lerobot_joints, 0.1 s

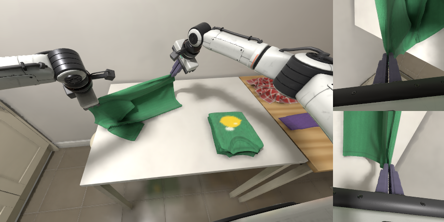R joints 86 27 -83 58 77 -60 -77, 735 -178 167, 51 19 -84, 79 29 55, 3. L joints 102 33 -107 98 65 -76 0, 599 191 167, 51 19 -84, -79 -29 -54, 4. Torso joints 348. Base. Head -12 47. Camera 148 -17 537, 67 -14 -73, -21 -98 0
{"right_j1.pos": 85.6, "right_j2.pos": 26.8, "right_j3.pos": -82.7, "right_j4.pos": 58.1, "right_j5.pos": 77.1, "right_j6.pos": -59.9, "right_j7.pos": -77.4, "right_grip.pos": 3, "left_j1.pos": 101.9, "left_j2.pos": 33.3, "left_j3.pos": -107.1, "left_j4.pos": 98.4, "left_j5.pos": 64.8, "left_j6.pos": -76.4, "left_j7.pos": 0.4, "left_grip.pos": 3, "t1.pos": 348.1, "forward.pos": 0.0, "left.pos": 0.0, "turn_left.pos": 0.0, "pan.pos": -12.0, "tilt.pos": 47.0}

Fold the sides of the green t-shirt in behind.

{"right_j1.pos": 86.3, "right_j2.pos": 26.1, "right_j3.pos": -82.3, "right_j4.pos": 56.9, "right_j5.pos": 77.4, "right_j6.pos": -60.5, "right_j7.pos": -78.1, "right_grip.pos": 1, "left_j1.pos": 102.4, "left_j2.pos": 33.4, "left_j3.pos": -106.7, "left_j4.pos": 97.7, "left_j5.pos": 65.5, "left_j6.pos": -76.6, "left_j7.pos": -0.6, "left_grip.pos": 0, "t1.pos": 348.2, "forward.pos": 0.0, "left.pos": 0.0, "turn_left.pos": 0.0, "pan.pos": -12.1, "tilt.pos": 47.0}
